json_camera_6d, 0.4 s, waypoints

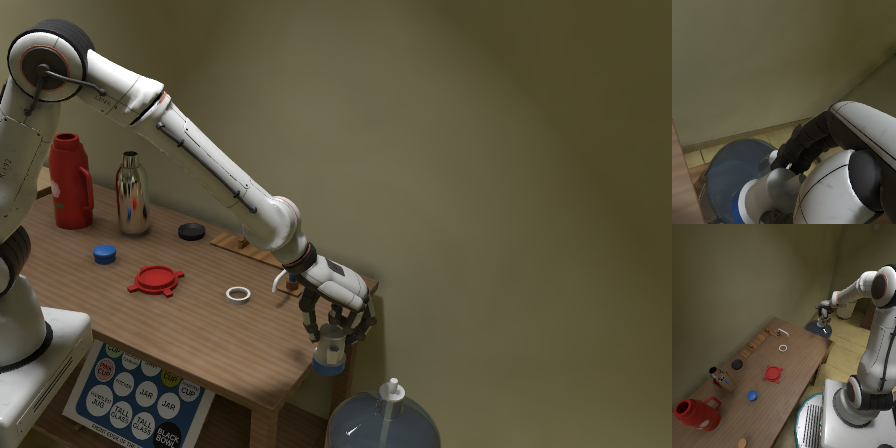R -8 215 1219, -10 88 46, 98 0 21, 44, tips 21 34 176, 34 99 178, 8 100 178, -15 61 79, -31 59 72. Base. Camera 877, 10 -88 -46
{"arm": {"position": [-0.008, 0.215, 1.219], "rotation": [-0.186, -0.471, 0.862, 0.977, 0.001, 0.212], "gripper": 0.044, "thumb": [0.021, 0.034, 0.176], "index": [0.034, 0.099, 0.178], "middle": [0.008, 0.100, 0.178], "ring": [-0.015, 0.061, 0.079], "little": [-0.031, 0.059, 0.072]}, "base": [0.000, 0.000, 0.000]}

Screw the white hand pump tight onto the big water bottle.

{"arm": {"position": [0.042, 0.232, 1.211], "rotation": [0.240, -0.425, 0.873, 0.966, 0.194, -0.171], "gripper": 0.029, "thumb": [0.025, 0.076, 0.162], "index": [0.031, 0.076, 0.171], "middle": [0.008, 0.078, 0.170], "ring": [-0.015, 0.062, 0.079], "little": [-0.031, 0.059, 0.072]}, "base": [0.000, 0.000, 0.000]}
